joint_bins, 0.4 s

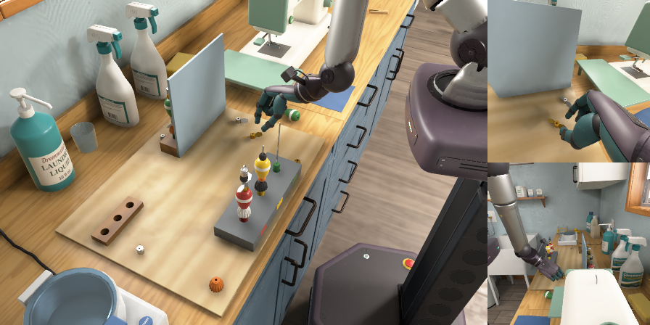R joints 34 55 25 132 15 -53 19, 471 -49 929, 38 32 -87, 64 -77 0, 8, tips 15 30 124, 15 63 125, 7 44 73, -10 41 65, -21 39 59. Torso joints 814. Base. Camera 338 780 1608, 15 -70 -70, -98 -22 0

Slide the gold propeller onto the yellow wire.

119 143 127 115 131 123 127 25 128 125 129 128 131 129 128 128 130 128 128 130 128 128 130 128 128 128 128
